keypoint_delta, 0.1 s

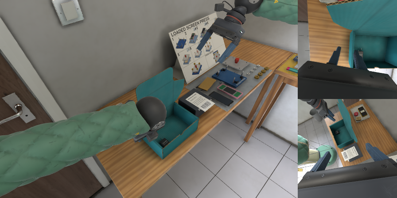R 211 326 590, -58 77 -28, -44 0 90, 110. L -60 521 359, -17 94 31, 87 -1 50, 40. Base. Camera 639, -6 68 73, 100 9 0

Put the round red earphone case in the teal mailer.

R501500500500500501500500501 L446499484507496507501496521 B500500500
